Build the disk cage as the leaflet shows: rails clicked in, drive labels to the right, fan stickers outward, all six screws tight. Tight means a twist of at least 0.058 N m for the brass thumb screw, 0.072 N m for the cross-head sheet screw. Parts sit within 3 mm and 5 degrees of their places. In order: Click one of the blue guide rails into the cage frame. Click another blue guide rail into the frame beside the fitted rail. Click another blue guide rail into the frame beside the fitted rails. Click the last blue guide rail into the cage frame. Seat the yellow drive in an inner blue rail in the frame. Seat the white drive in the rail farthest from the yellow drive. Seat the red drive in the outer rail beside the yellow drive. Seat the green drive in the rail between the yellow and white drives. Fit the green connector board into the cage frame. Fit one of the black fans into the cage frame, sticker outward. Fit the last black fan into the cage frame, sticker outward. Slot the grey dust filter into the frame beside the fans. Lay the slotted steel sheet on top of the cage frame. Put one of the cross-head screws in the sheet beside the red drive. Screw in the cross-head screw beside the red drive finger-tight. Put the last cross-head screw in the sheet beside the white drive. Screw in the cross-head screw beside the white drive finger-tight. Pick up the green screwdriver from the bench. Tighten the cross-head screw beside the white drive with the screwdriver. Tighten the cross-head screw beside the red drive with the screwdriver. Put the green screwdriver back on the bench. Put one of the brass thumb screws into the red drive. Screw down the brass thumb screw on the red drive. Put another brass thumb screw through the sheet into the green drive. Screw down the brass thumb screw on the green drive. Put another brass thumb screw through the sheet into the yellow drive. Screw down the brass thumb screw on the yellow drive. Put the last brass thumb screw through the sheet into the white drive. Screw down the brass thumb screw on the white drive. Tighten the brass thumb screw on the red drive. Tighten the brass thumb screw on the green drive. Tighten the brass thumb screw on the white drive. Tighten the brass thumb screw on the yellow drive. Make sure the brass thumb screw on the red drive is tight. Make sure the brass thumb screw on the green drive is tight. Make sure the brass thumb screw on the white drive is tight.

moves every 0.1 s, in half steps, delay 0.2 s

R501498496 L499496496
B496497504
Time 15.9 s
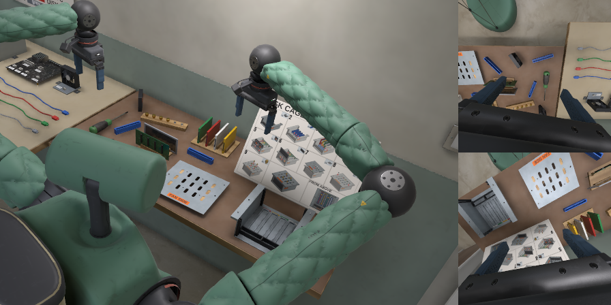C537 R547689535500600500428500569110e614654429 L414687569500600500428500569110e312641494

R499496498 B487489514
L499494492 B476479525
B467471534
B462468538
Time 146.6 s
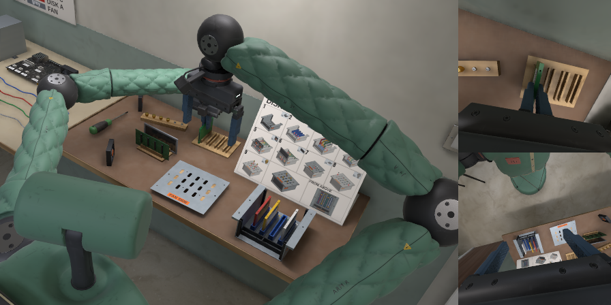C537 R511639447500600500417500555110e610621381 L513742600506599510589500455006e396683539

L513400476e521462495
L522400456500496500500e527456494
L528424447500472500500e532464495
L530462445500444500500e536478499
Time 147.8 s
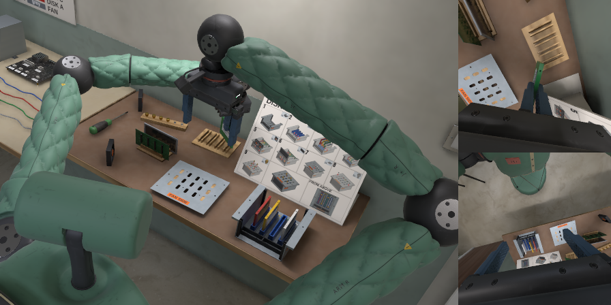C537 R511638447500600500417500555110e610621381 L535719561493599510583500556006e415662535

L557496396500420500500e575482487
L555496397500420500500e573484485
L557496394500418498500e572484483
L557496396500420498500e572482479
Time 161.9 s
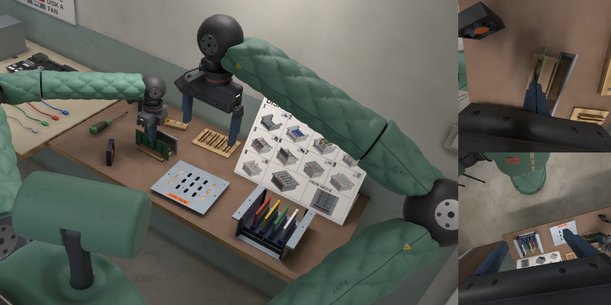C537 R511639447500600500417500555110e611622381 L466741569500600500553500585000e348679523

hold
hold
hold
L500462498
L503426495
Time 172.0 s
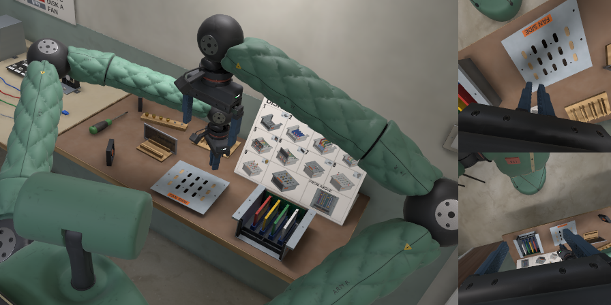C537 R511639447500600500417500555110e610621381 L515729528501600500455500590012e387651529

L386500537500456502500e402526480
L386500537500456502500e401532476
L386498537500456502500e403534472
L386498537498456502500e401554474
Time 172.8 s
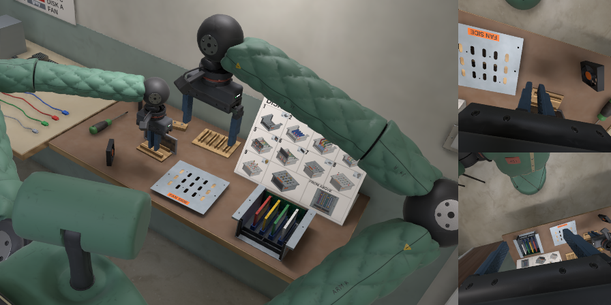C537 R511639447500600500417500555110e611622381 L464730545500600500408501540012e338671515

L392498534500458502500e431552460
L403498531500462502500e444548464
L433498522500474502500e466532477
L457498513500484502500e482518487
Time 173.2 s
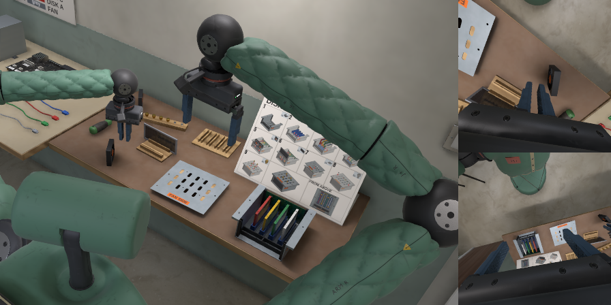C537 R511638447500600500417500555110e611622381 L439730554500600499400500508012e321683505

L483496505500492502500
hold
L502494498502500500500
hold
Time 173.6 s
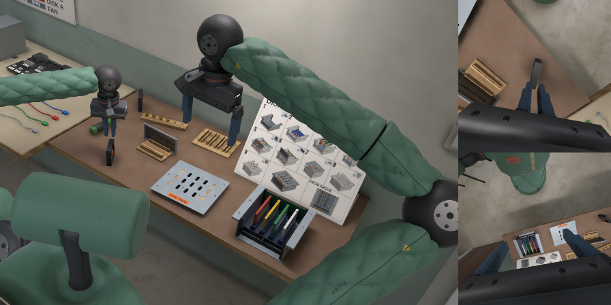C537 R511639447500600500417500556110e611622381 L431730557499600499400499496012e318685503

hold
hold
hold
hold
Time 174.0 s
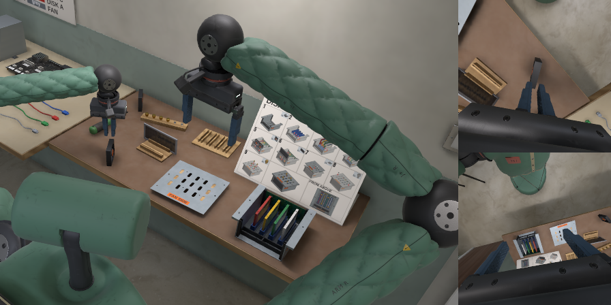C537 R511639447500600500417500555110e611622381 L431730557500600500400500496012e318686503

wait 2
L503496495
L505496495
L503496495
hold
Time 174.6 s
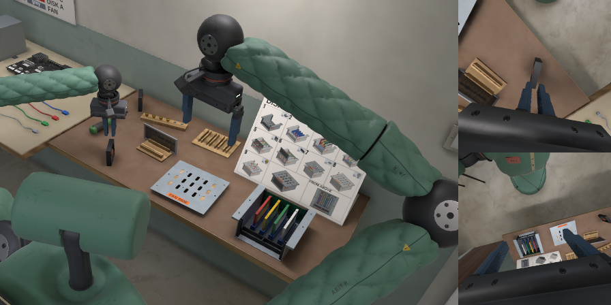C537 R511639447500600500417500555110e611622381 L432730556500600500400500497012e318685503

hold
L499516490500500500524
L498534484
L500540486e499524504
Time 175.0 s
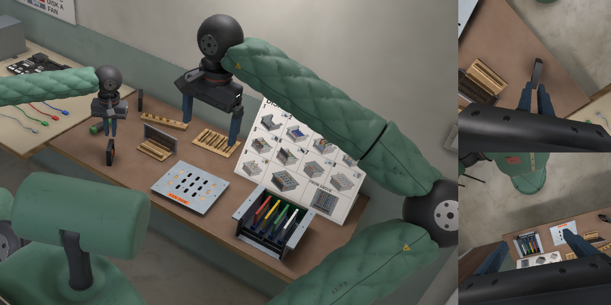C537 R511639447500600500417500555110e611622381 L432732556500600500400500496012e318686503

L500538490
L499538494
L499532496
L501518496
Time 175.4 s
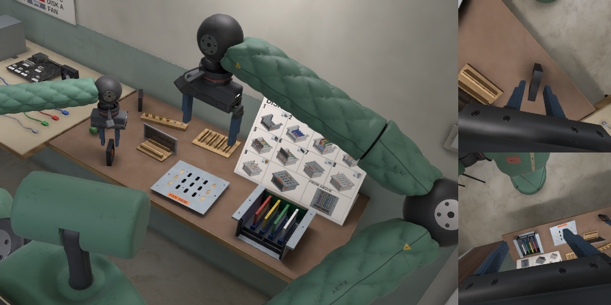C537 R511639447500600500417500555110e611622381 L432741554500600500400500496036e317691502

hold
hold
hold
L500496498500500500464
hold
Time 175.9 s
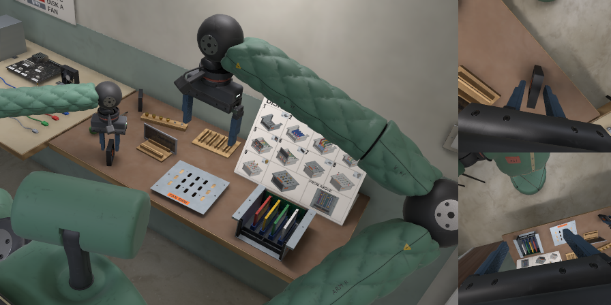C537 R511639447500600500417500555110e611622381 L432744554500600500400500497036e317691502

hold
hold
hold
hold
hold
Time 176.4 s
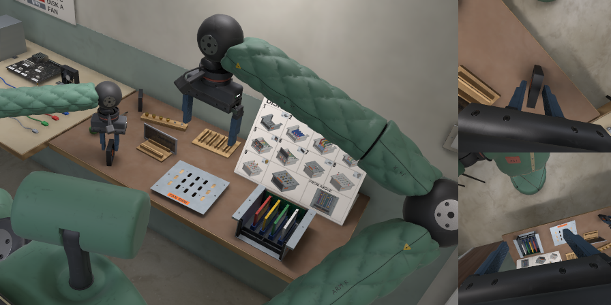C537 R511639447500600500417500555110e611622381 L432744554500600500400500497015e317691502

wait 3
L516488487500508500500
L537478474500518500500
L568472455502534500500e548458535
L598472439500548500500e564442547
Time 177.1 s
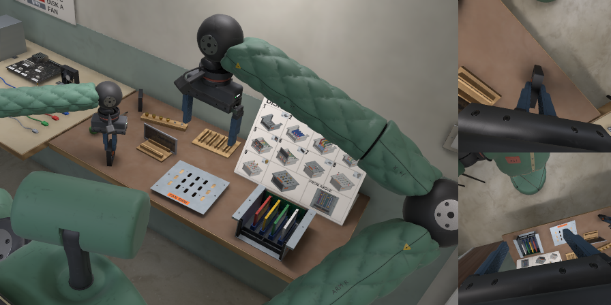C537 R511639447500600500417500556110e611622381 L433743553500600500400500499015e317691503

L609470431500552500500e581436553
L609472431500554498500e584440550
L607472431500554498500
L607472431500554500500
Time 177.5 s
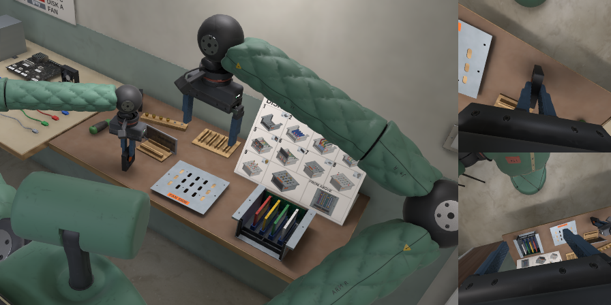C537 R511639447500600500417500555110e611622381 L455737540499600500407499536015e334676514

L609472431498554500500e606446547
L611472431498554498500e613448542
L609472431500554498500e613454536
L607472431500554498500e618464533
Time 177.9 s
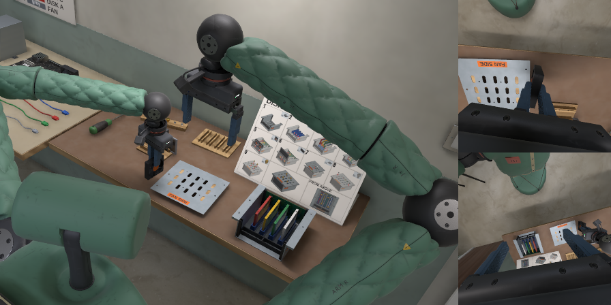C537 R511639447500600500417500555110e611622381 L479732525499600500430500571015e357664524

L609472431500554500500e626466530
L609472431500554500500e629468523
L609472431500554498500e628474517
L609472429500554498500e629480513
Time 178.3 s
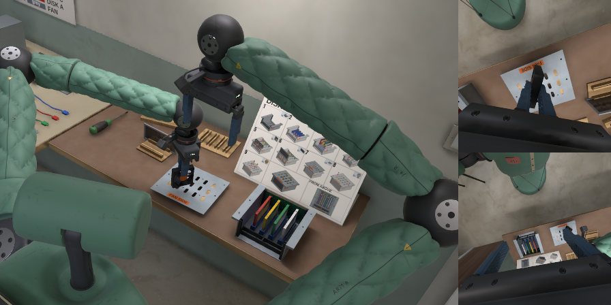C537 R511639447500600500417500555110e611622381 L503726510499600500464500593015e383655529

L609472431500554498500e630484507
L609474431500554498500e632490502
L607474431500554500500e631494496
L605472432500554500500e628498491
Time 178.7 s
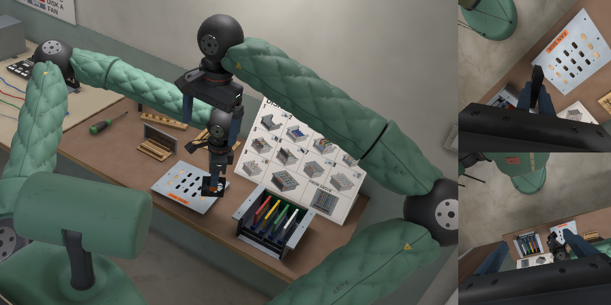C537 R511639447500600500417500555110e610621381 L527721495500600500506500600015e411649530

L598478437500550498500e618506488
L585486447500544498500e601512489
L552504466500528498500e566518496
L518522487e531522503
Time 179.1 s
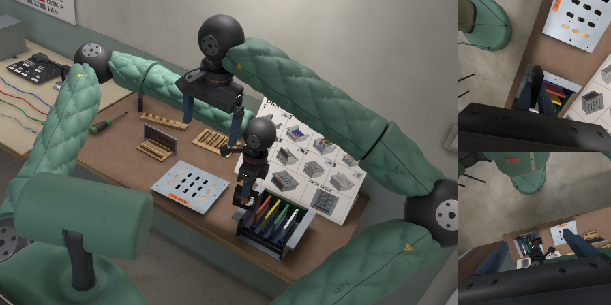C537 R511639447500600500417500555110e610621381 L550716481499600500544500590015e437648527

L500518498
hold
hold
hold
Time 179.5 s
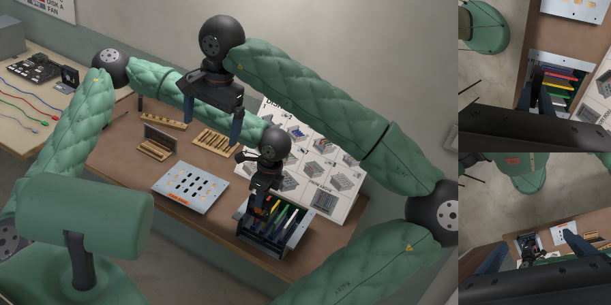C537 R511639447500600500417500555110e610621381 L555720478500600500551500586015e440650527

hold
hold
hold
hold
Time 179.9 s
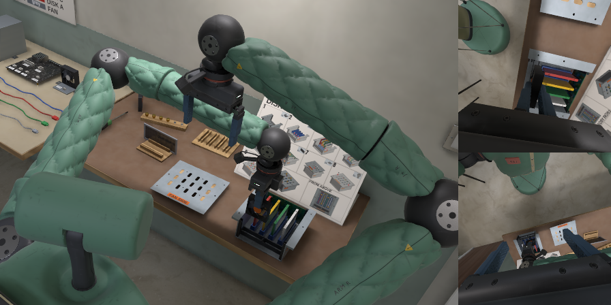C537 R511639447500600500417500555110e610621381 L555720478500600500551500586015e440650527

hold
L494498501
hold
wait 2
L498508498
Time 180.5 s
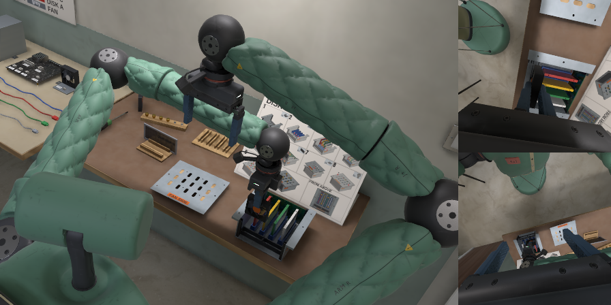C537 R511639447500600500417500555110e610621381 L554720479500600500551500586015e439650528

L498522498502500500500
L498538498
L500550498
L498556500e514532510
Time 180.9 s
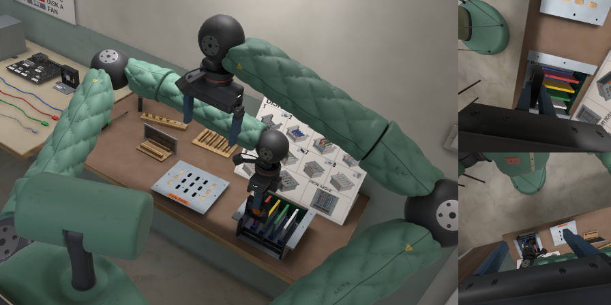C537 R511639447500600500417500555110e610621381 L554724479500600501551499586015e440652528

L498554498e513528508
L498538498
L498520498
L498506498
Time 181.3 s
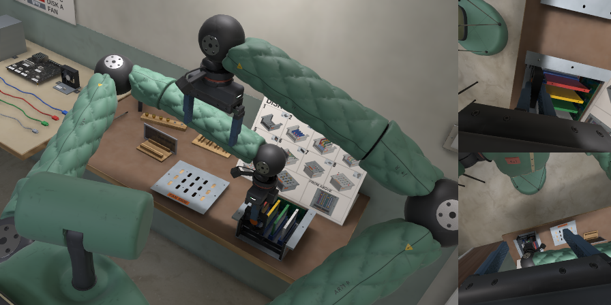C537 R511639447500600500417500555110e610621381 L555736479500600500551500586015e442657530

L498502498
hold
hold
hold
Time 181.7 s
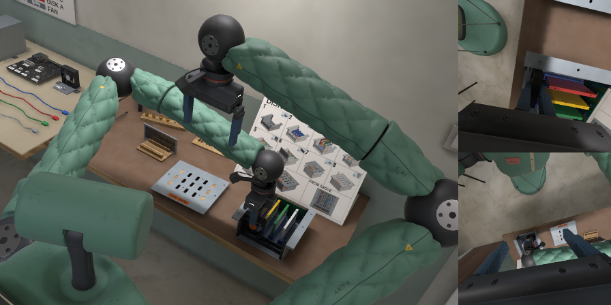C537 R511639447500600500417500555110e610621381 L554738479500600501551499586015e442658530

L500498498
L502502498
L502504498
L500502500
L498502498
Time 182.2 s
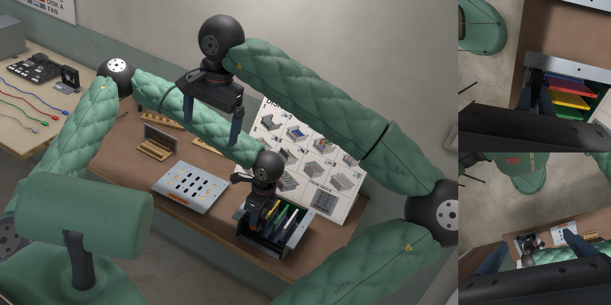C537 R511639447500600500417500555110e610621381 L555739478500600501551500586015e443659530

L498504498500500500500
hold
L500502498
L500500498
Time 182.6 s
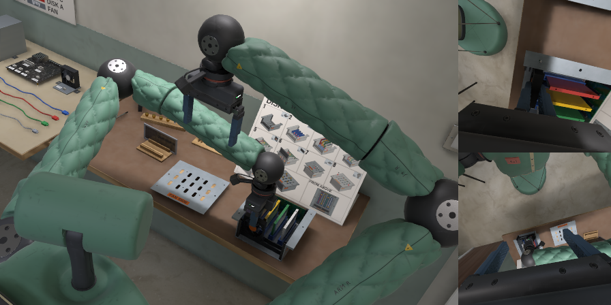C537 R511639447500600500417500555110e610621381 L555740479500600500551500586015e443659530

L500500498
L500500498
L498502498
hold
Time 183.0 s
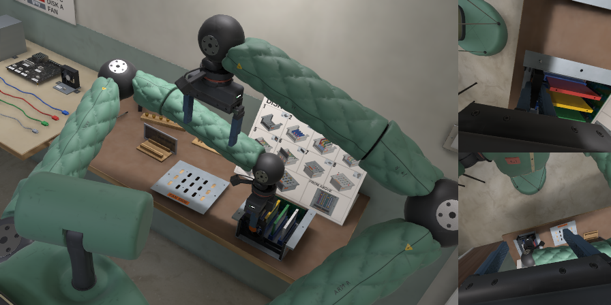C537 R511639447500600500417500555110e610621381 L555741478499600501551500586015e444660530

hold
hold
L500502498
L500508498
L500510498
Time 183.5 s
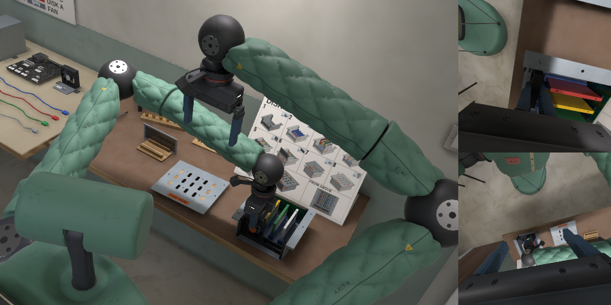C537 R511639447500600500417500555110e610621381 L555741478500600500551500586015e444660531

L500508498
hold
hold
L500502498500500500510
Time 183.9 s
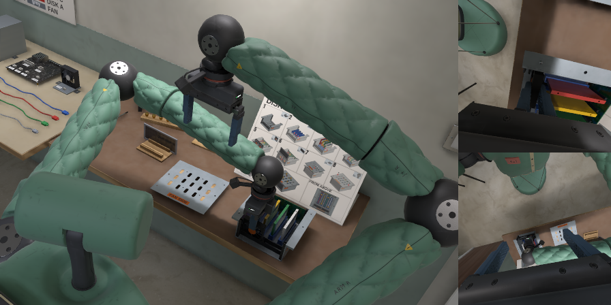C537 R511639447500600500417500555110e610621381 L555743478500600500551500586015e444661531

L500502498500500500507
hold
hold
hold
hold
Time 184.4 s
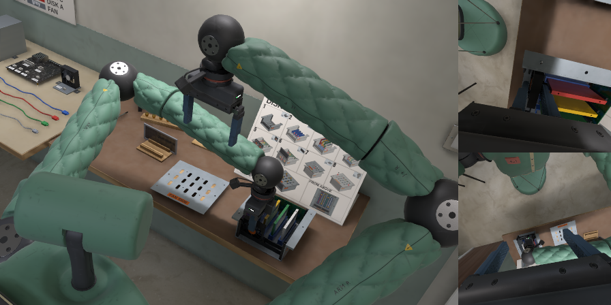C537 R512639447500600500417500555110e610621381 L555744478500600500551500586022e444661531

hold
hold
L498498500
hold
hold
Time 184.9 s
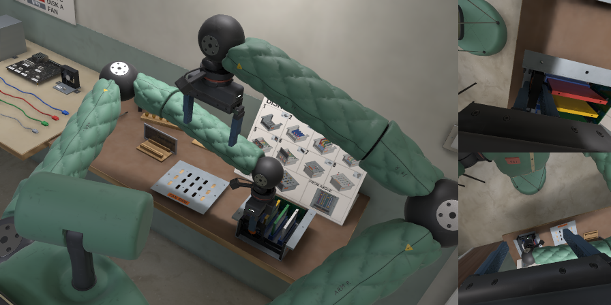C537 R511639447500600500417500555110e610621381 L555744478500600500551500586022e444661531

L498460498500498500500e495486497
L493426505500492500500e485470492
L475424532500478500500e457470498
L455444563500466500500e430484508
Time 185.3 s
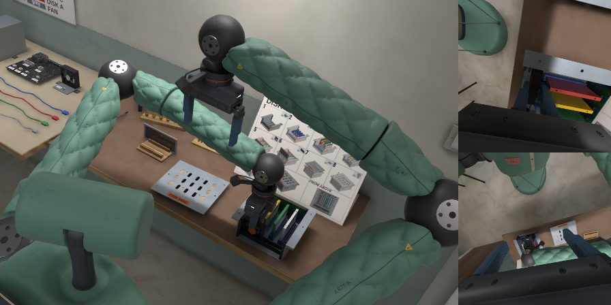C537 R512639447500600500417500555110e610621381 L555736479500600500549500587022e442657530

L437468590500460500500e411500515
L427490606500458500500e404512519
L427500606500460500500e407518516
L427498608500460500500e409518512
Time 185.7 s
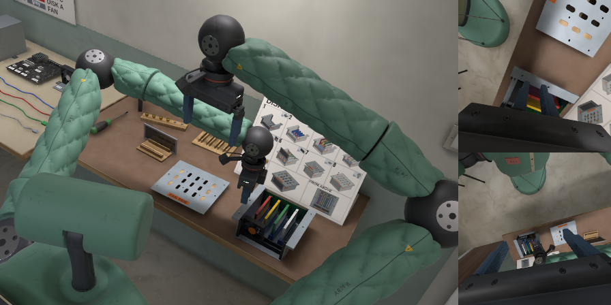C537 R511639447500600500417500555110e610621381 L542729497500600500522500598022e423654532

L427498606500460500500e414520507
L427496606500460500500e418520504
L427498606500460500500e428524503
L429498606502460502500e431520500
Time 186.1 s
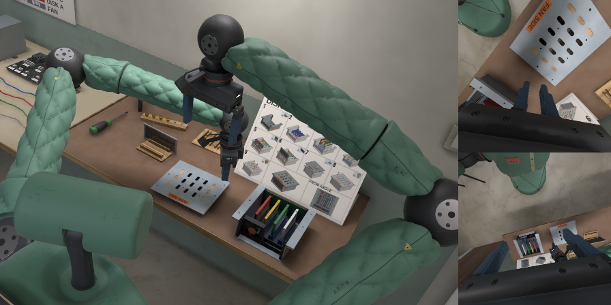C537 R511639447500600500417500556110e610621381 L526729522500600499491501600022e401658533

L427500608502460502500e441522499
L429498606500462500500e445518496
L431498603500462500500
L431496603502460502500
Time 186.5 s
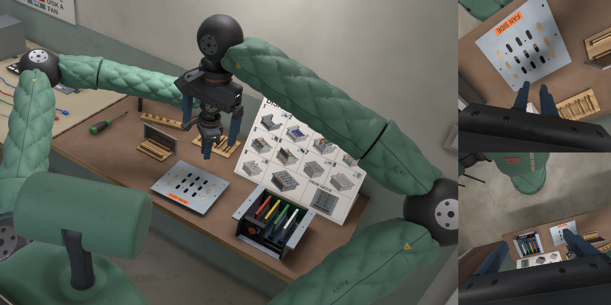C537 R511639447500600500417500555110e610621381 L510730546500600499461501592022e385661532

L429498606502460502500e465518497
L429498606502462500500e471514496
L429496606502460500500e475516498
L427498606500460502500e484518500
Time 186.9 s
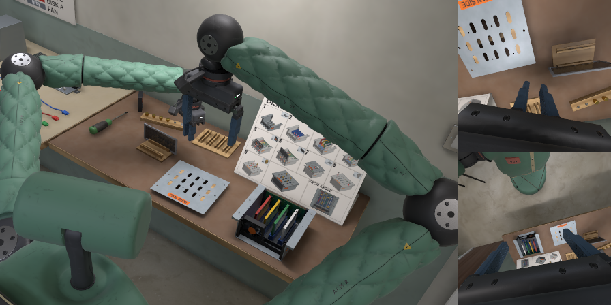C537 R511639447500600500417500555110e611622381 L494730570500600499436501577022e374665531

L429496606500460502500e492516503
L431496603502462500500e499514504
L429498606502460500500e505514505
L427496606502460500500e511514508
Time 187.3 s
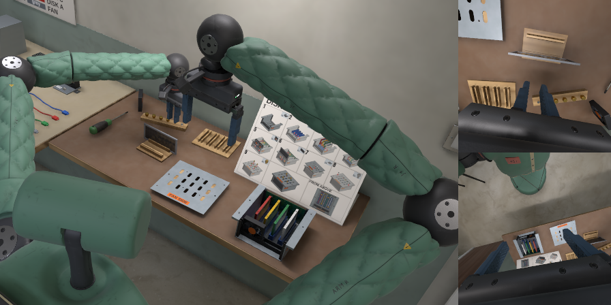C537 R511639447500600500417500555110e611621381 L478730594500600499416501554022e369667530

L431496605502462502500e522512511
L429496606502460502500e531514516
L429498606502460502500e539514516
L431496603502462500500e547514519
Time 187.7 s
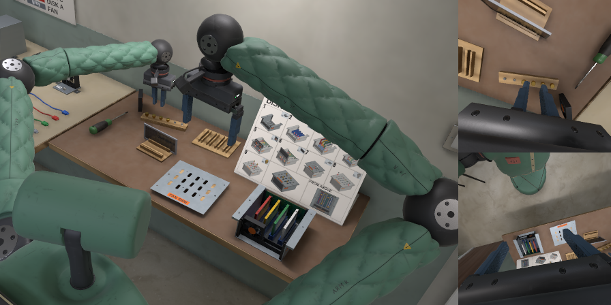C537 R511639447500600500417500555110e611622381 L462730618500600499403501525022e370670531

L434494601502462500500
L443496590502466502500
L457498565502476502500
L477496538502486500500
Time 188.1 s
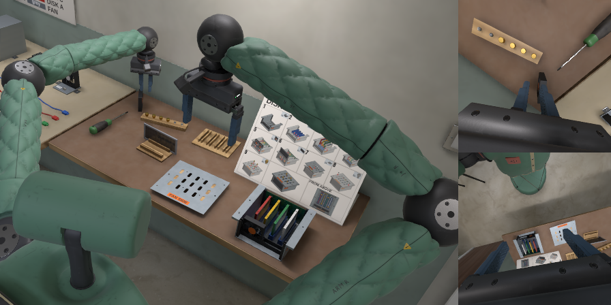C537 R511639447500600500417500555110e611622381 L447730641500600499400500497022e378673534

L490494516502492500500
L498494500
hold
hold
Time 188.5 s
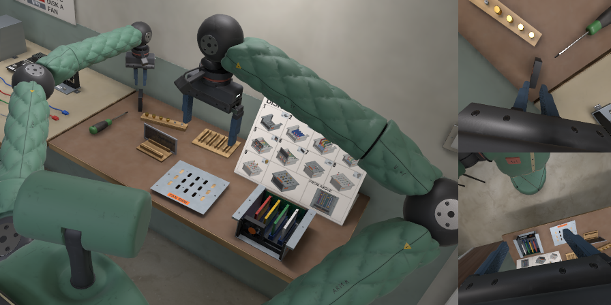C537 R511639447500600500417500555110e611622381 L443730647501600499401501489022e381674535

hold
hold
hold
hold
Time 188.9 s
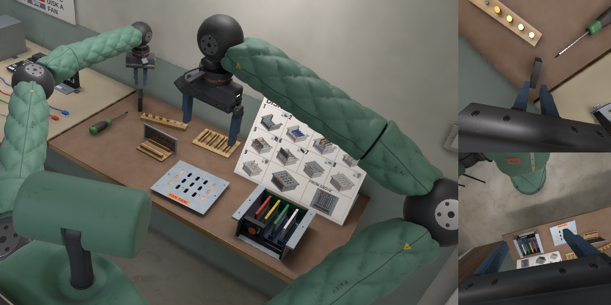C537 R511639447500600500417500555110e611622381 L443730647501600500401501490022e381674535

L503494493
hold
hold
L501498496500500502514
L502516490e519508505
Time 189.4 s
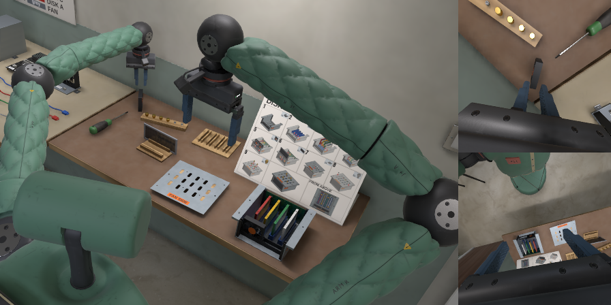C537 R511639447500600500417500555110e611622381 L444730646501600500401501490022e381674535

L503532481
L501538482
L500536488
L501536492
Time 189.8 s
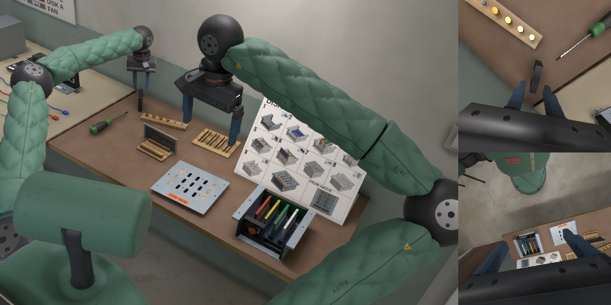C537 R511639447500600500417500555110e611622381 L444736644500600500401500490036e378675535

L501530496
L502516498
hold
hold
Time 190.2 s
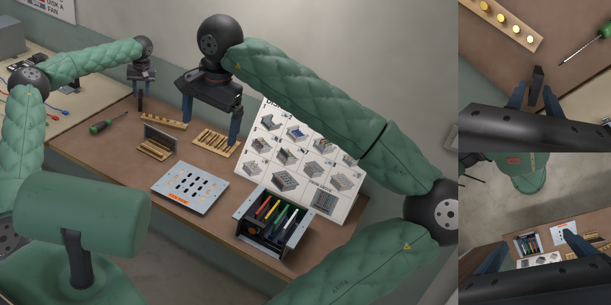C537 R511639447500600500417500555110e611622381 L444744643500600500401500490036e377678535

L499494496
hold
hold
L499496496500500500464
